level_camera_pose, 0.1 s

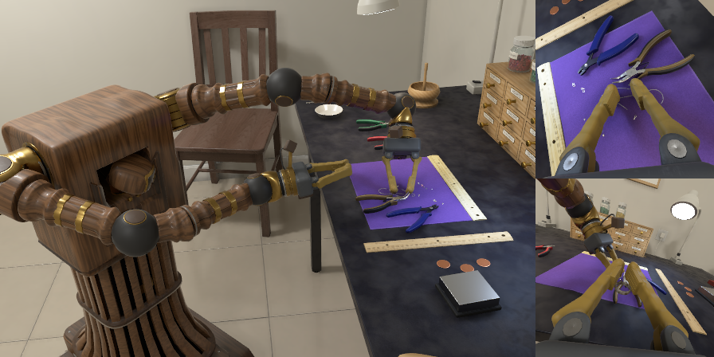R 143 590 1046, 98 -13 15, 15 0 -99, 4. L 284 664 1066, -10 70 -70, -99 -1 14, 19. Camera 1434, -3 50 86, 100 6 0
R536648511598487515515500401004 L571666517490570430401499514019

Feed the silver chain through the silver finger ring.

R536648511598488515515500401002 L571666517490571430401499514020
